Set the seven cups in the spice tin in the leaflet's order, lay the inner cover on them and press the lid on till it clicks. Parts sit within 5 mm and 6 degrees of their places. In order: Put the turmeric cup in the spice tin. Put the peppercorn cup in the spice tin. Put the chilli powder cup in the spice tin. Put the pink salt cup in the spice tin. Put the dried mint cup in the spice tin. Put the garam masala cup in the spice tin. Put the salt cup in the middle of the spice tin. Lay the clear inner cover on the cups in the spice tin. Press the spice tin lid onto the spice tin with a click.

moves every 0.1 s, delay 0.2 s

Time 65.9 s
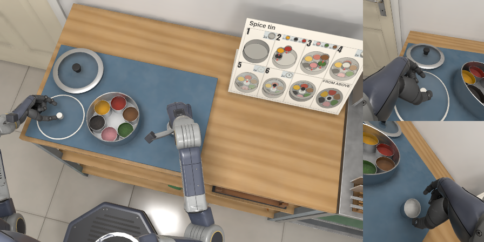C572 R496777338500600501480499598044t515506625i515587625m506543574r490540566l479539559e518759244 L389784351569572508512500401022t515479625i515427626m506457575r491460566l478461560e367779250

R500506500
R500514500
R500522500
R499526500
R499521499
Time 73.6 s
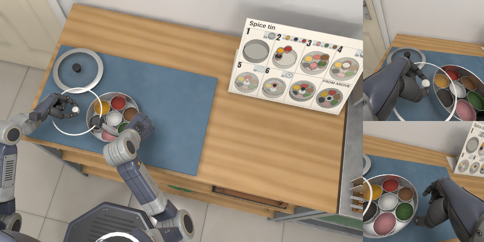C572 R467772329468593519559504580036t514512625i515582626m506544574r490540564l478540557e488776238 L416776348569572504507500400008t515469624i516438625m507455563r490458556l478458551e361779255

R543498471508496511500 L544500496500502500500e486496529
R544498470509496512500 L535500497e492496526
R544497470509496512500l500499501 L524500497e496497518
R542497471508495511500 L513499497
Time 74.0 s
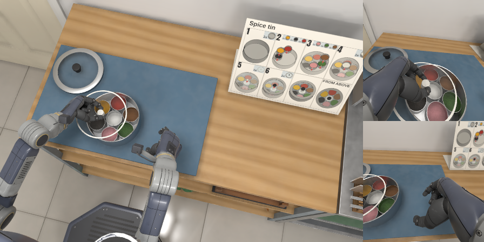C572 R483771318453584528555503583036t514512624i515582626m506544574r490540566l479540558e469779228 L434776346569572502504500400008t515469624i516438625m507455563r490458556l478458551e356778264

R538497473508495510500
R530497478507497509500
R519498485504498506500
R509499492502498503500
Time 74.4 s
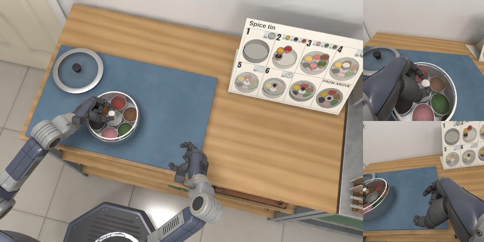C572 R503769305436568536549500587036t514512624i515582626m506544574r490540566l479539559e471779228 L441777345569572502503500400008t515469624i516438625m507455563r490458556l478458551e356777269

R503499497
hold
Lt502489497r500499500
hold
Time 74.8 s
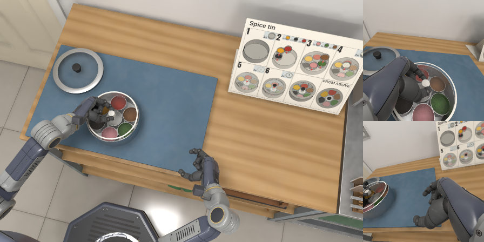C572 R507768302433564537547499588036t514512624i515582626m506544574r490540566l479539559e473778228 L441777346569572502503500400008t515469624i516438625m507455563r490458556l478458551e356777269

hold
hold
R498500500
L498500500
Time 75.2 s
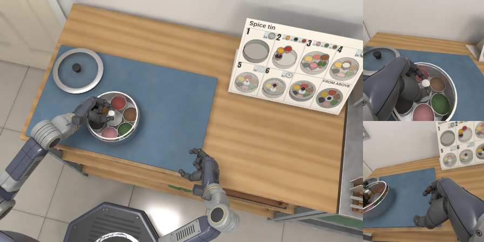C572 R507768302433564537547499588036t515512624i515582626m506544574r490540566l479539559e473778228 L441777345569572502503500400008t515469624i516438625m507455563r490457556l478458551e356777269

R498499499
L499499499
hold
L500500499
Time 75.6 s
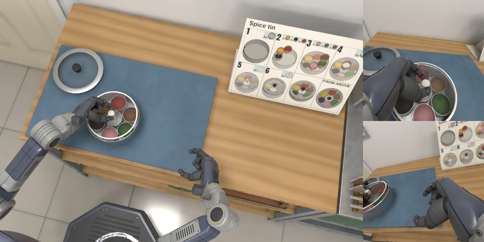C572 R506768302433564537547499588036t515512624i515582626m506544574r490540566l479539559e473779228 L441777346569572502503500400008t516469624i516438625m507455563r490457556l478458551e356777269

L499504499
L499509499
L499514499
L499516499
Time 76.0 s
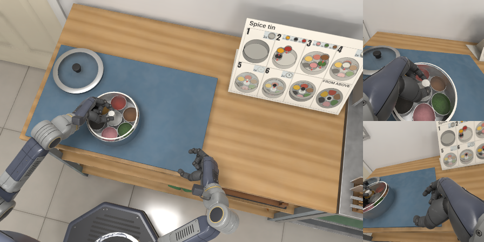C572 R506768302433564537547499588036t514512624i515582626m506544574r490540566l479539559e473779228 L441779346569572502503499400008t516469624i516438625m507455563r490457556l478458551e356777267

L499515499
L499511499t502492498i501508498
L499506499t500497499i500503499
Lt500501500i500499500
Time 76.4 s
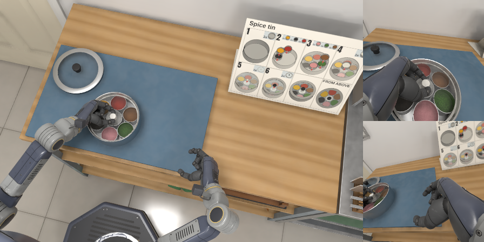C572 R506768302433564537547499588036t514512624i515582626m506544574r490540566l479539559e473779228 L441785346569572502503500400008t516469624i516438625m507455563r490457556l478458551e358778262

Lt500502500i500498500
Lt500503500i500497500
Lt500504500i500496500
Lm500500501
Lm500501505r500501502l500501501
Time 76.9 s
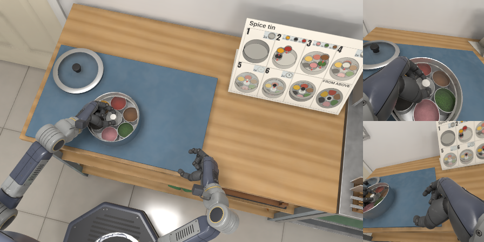C572 R506768302433564537547499588036t515512624i515582626m506544574r490540566l479539559e473779228 L441786346569572502503500400013t516473624i516434625m507455563r490457556l478458551e358778262

Lm500501506r500502506l501502505
Li499500500m500500506r500501504l500502504
Lm500500506r500501506l501502506
Lm500500502r500501505
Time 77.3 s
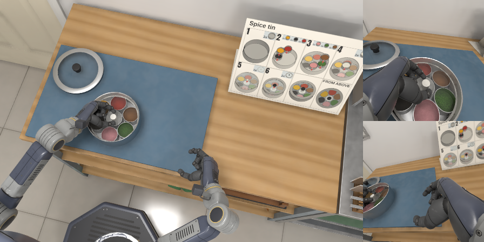C572 R506768302433564537547499588036t515512624i515582626m506544574r490540566l479539559e473779228 L441786346569572502503500400016t515474624i516432626m507456568r490459559l478460553e358778262

Lm500500502l501501504
L499498499m499500502r500500502
L499493499m499501503r500500501
L499486500t499504500i500496500m500500502
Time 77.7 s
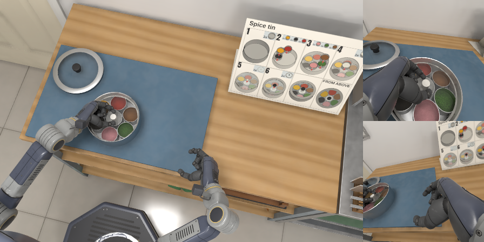C572 R506768302433564537547499588036t515512624i515582626m506544574r490540566l479539559e473779228 L441786346569572502503500400016t515475624i515432626m507456572r490460565l479461559e358778262

L495477505501498499500t499509500i500491500
L488472513501495498500t500508500i500492500m500500501
L478482525500493498500
L471495535500493498500e489495517
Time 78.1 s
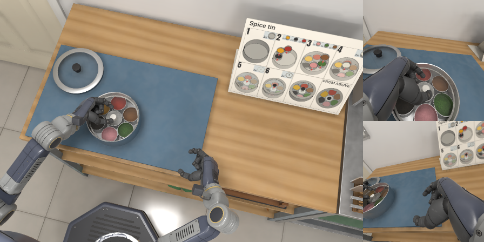C572 R506768302433564537547499588036t515512624i515582626m506544574r490540566l479539559e473779228 L438777349570571505507500400026t515481624i515424626m506456574r490460566l479461559e356777268

L467501540501493498500e488495515
L466502541501493498500e489495514
L466501540501492497500e490494515
L466501540501492497500
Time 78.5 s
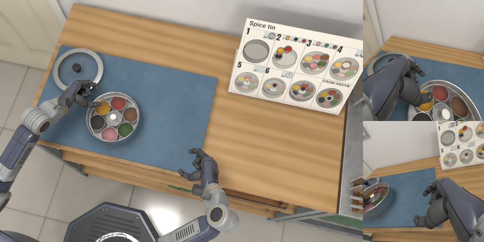C572 R506768302433564537548499588036t515512624i515582626m506544574r490540566l479539559e473779228 L425776366571569513518500402028t515483624i515423626m506457574r490460566l479461559e351775275

L467503539501492498500
L467503539501492498500
L469504537500493498500
L472504533500493498500
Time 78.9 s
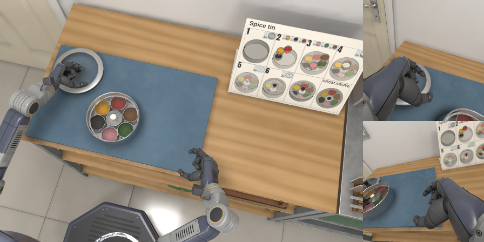C572 R506768302433564537548499588036t515512624i515582626m506544574r490540566l479539559e473779228 L412777383572566521528500404028t515483624i515423626m506457574r490460566l479461559e348772280

L480503524501495499500
L488502514501497500500
L494501506
hold
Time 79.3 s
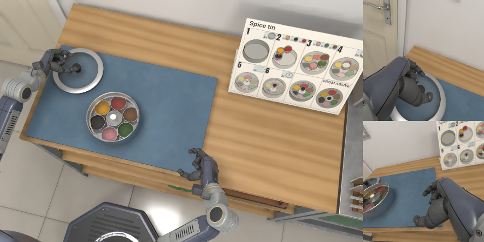C572 R506768302433564537547499588036t515512624i515582626m506544574r490540566l479539559e473779228 L401779397571564528536500407028t515483624i515423626m506457574r490460566l479461559e345768288

hold
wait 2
L500505498e498500499
L501513498e499501497
L501520498e502503495
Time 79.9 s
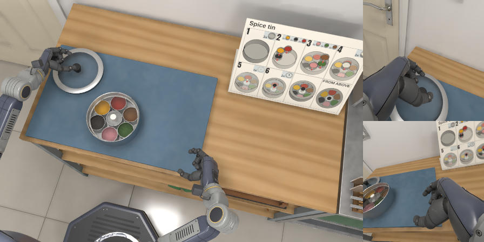C572 R506768302433564537547499588036t514512624i515582626m506544574r490540566l479539559e473779228 L401779397571564528537500407028t515483624i515423626m506457574r490460566l479461559e345768288

L501524498e503503495
L501520499
L499512499t500494500i500505500
L499507499t500487500i500513500
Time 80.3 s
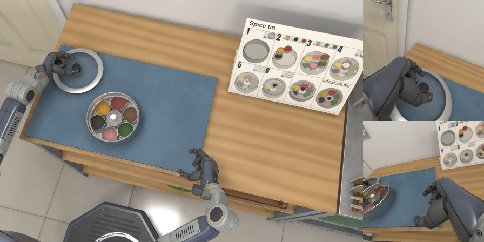C572 R506768302433564537547499588036t514512624i515582626m506544574r490540566l479539559e473779228 L402787397571565528537500407028t515483624i515423626m506457574r490460566l479461559e346769286

L499505499t500487500i500513500
Lt500498500i500503500
Lt500494498i501507498m500500499r500500499l500499499
Lt501487496i502514495m500500497r500500497l500500498
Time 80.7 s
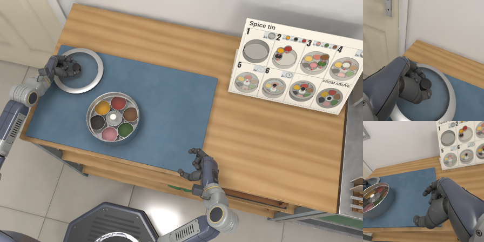C572 R506768302433564537548499588036t515512624i515582626m506544574r490540566l479539559e473779228 L401792397571564528537500407015t515474625i515432626m506457574r490460566l479461559e346770285

Lt501483495i502518494l501500497
L500498499m500500497r500500497l501499497
L500493499m500500497r500500497l501499497
L500485499m500500497
L500471499500501499500m500500497r500500497l500500498
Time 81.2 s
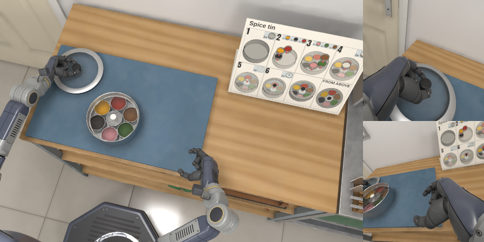C572 R506768302433564537547499588036t514512624i515582626m506544574r490540566l479539559e473779228 L402792397571565528537500407013t515473624i515433625m506457571r490460563l479461556e346770285

L501462497500503499500
L508461488501505500500m500500497r500499497l500500498
L517468476500507500500e496499500
L524478467500507500500m500500497r500499498l500499498e499503493
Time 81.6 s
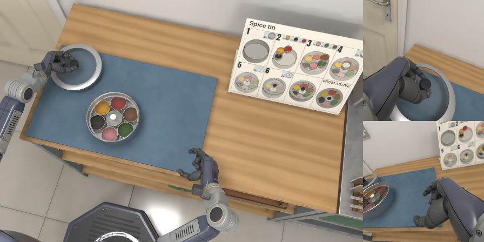C572 R506768302433564537547499588036t515512624i515582626m506544574r490540566l479539559e473779228 L402779396572564526534500406013t515473624i515433625m506456568r490460559l479460553e345768287

L528487463500507500500
L531494461500507500500
L531498460500507500500t502483496m500499498r500499499l500499499
L530499460500507500500
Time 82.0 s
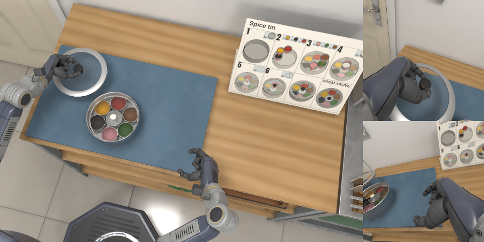C572 R506768302433564537547499588036t515512624i515582626m506544574r490540566l479539559e473779228 L413771381574564518524500403013t515473624i515433625m506456564r490459557l478459551e346771282

L530500460500507500500
L530500460500507499500
L530500461500507499500e508506484
L528500463500507500500
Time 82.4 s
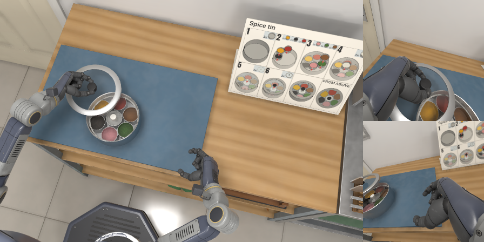C572 R506768302433564537547499588036t515512624i515582626m506544574r490540566l479539559e473779228 L425771366575565512515500401014t515473624i515433625m506455563r490458556l478458551e351775275

L524500467500506500500
L517499476500505500500
L510499486
L504499493
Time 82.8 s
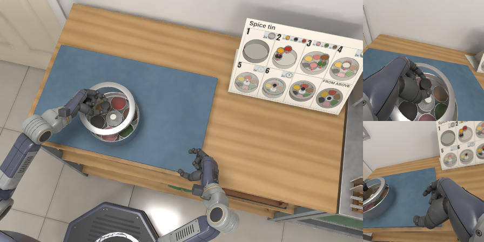C572 R506768302433564537547499588036t515512624i515582626m506544574r490540566l479539559e473779228 L438771349576564504506500400014t515473624i515433625m506455563r490458556l478458551e355777268

hold
hold
hold
L499504500
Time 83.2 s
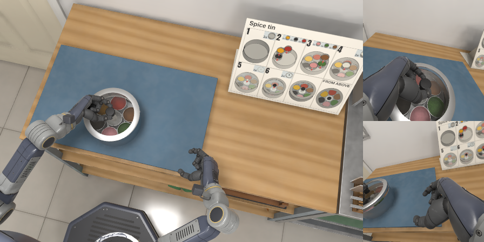C572 R506768302433564537547499588036t515512624i515582626m506544574r490540566l479539559e473779228 L441771345576564503503500400014t515473624i515433625m506455563r490458556l478458551e356777266

L499508499
L499509499
L499508499
L499508499
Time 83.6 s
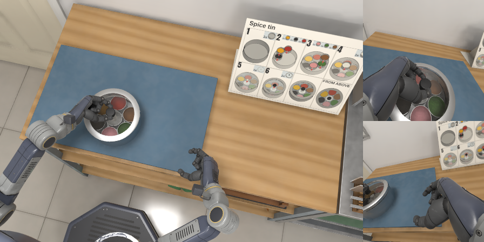C572 R506768302433564537547499588036t515512624i515582626m506544574r490540566l479539559e473779228 L441774345576564502503500400014t515473624i515433625m506455563r490458556l478458551e357778264

L499509499
L499511499
L499515499
L500519499
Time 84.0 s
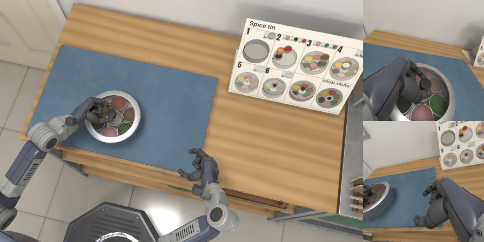C572 R506768302433564537547499588036t515512624i515582626m506544574r490540566l479539559e473779228 L441777346577564503503501400014t516473624i515433625m506455563r490458556l478458551e358778260

L500523499
L500521499
L500520499
L500520499
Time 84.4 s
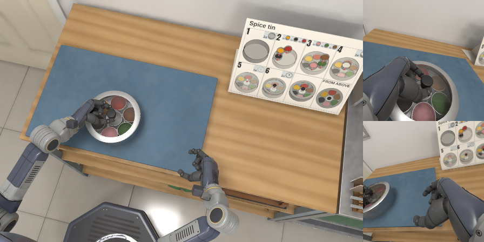C572 R506768302433564537548499588036t515512624i515582626m506544574r490540566l479539559e473779228 L440781346577564504503502400009t518470624i516436624m506455563r490458556l479459550e360779257

hold
hold
L501513499
L501507499
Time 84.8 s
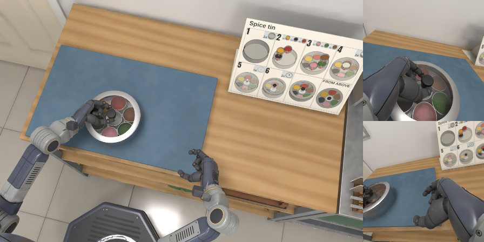C572 R506768301433564537548499588036t514512624i515582626m506544574r490540566l479539559e473779228 L440781346577564505503503400009t519470624i516436624m506455563r491458556l479459550e360779257

L501501499
L500495499
L499495499
L499496499
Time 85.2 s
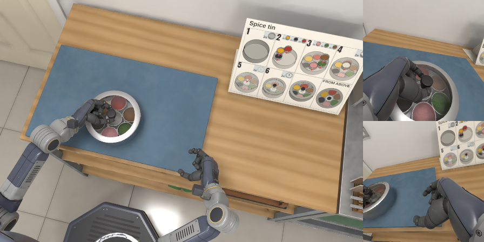C572 R506769302433564537547500588036t515512624i515582626m506544574r490540566l479539559e473779228 L441780346576565503503500400009t516470624i515436624m506455563r490458556l478459550e359779259

Lt502486495r499499499
hold
L499497499t503490497i502511497
L499498499t501497499i501504499r501500500
L499499499t500501500i500499500r501501500
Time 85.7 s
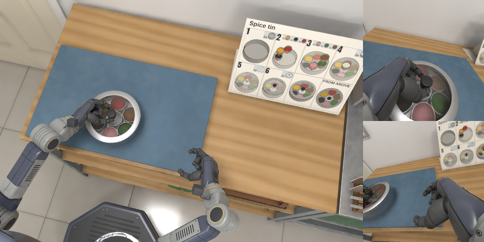C572 R506768302433564537547499588036t515512624i515582626m506544574r490540566l479539559e473779228 L441780346576565502503500400009t515469623i515436624m506455563r490457556l478458550e359779259

Lt500502500i500498500
Lt501503500i500497500
Lt501504500i500496500
L499500499t501511501i500489501m500501505r500501502l501502502
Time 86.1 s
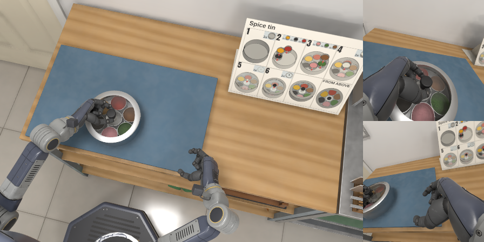C572 R506768302433564537548499588036t515512624i515582626m506544574r490540566l479539559e473779228 L441780346577564503503500400013t514472624i515433624m506455563r491458556l478458550e359778259

L499495499m500502507r500502506l501502505
L498487499t500507500i500495500m500501509l500501504
L494477498t500502500i500499500m500500506l500501506e491497516
L487469498m500499504r499500502
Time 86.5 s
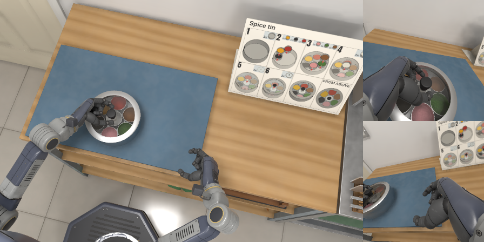C572 R506768302433564537548499588036t515512624i515582626m506544574r490540566l479539559e473779228 L441777346577564503503500400027t515482625i515424625m506457569r491460561l479460554e358778261

L472475496r499500502l500500504
L459485494m500500502l500500502
L453493492m500500501r500500502
L452497492r500500502
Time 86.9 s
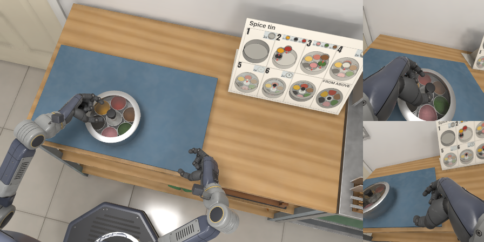C572 R506768302433564537547500588036t515512624i515582626m506544574r490540566l479539559e473779228 L432768345576564503504500400028t515483624i515424625m506456573r490460563l478461559e356778263

L451498492500501500500r500500502
L451499493
L451499493
L451499492
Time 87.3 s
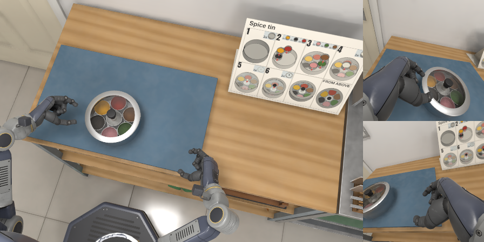C572 R506768302433564537548499588036t515512624i515582626m506544574r490540566l479539559e473779228 L408766341577564503503500400028t515483624i515424625m506457574r490460566l478461559e366779250

L454499492
L460498494
L471499496
L482500497
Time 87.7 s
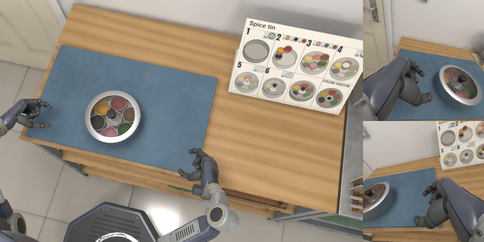C572 R506768302433564537547499588036t515512624i515582626m506544574r490540566l479539559e473779228 L388765339577564503503500400028t515483624i515424625m506457574r490460566l478461559e367779251

L491500498
hold
hold
hold
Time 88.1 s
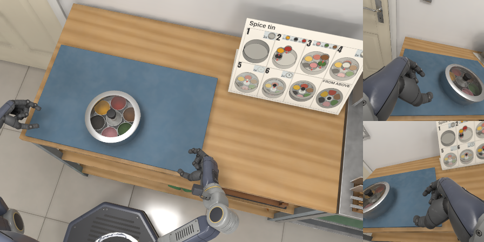C572 R506768302433564537547499588036t515512624i515582626m506544574r490540566l479539559e473779228 L383765338577564502503500400028t515483624i515424625m506457574r490460566l478461559e365779252

hold
hold
hold
hold
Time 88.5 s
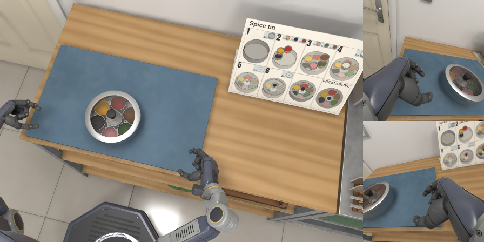C572 R506768302433564537547499588036t514512624i515582626m506544574r490540566l479539559e473779228 L383765338577564502503500400028t515483624i515424625m506457574r490460566l478461559e365779252

hold
hold
hold
hold
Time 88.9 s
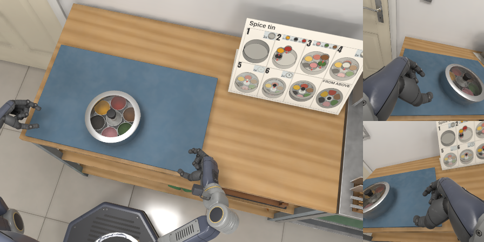C572 R506768302433564537547499588036t515512624i515582626m506544574r490540566l479539559e473779228 L383765338577564502503500400028t515483624i515424625m506457574r490460566l478461559e365779252

done
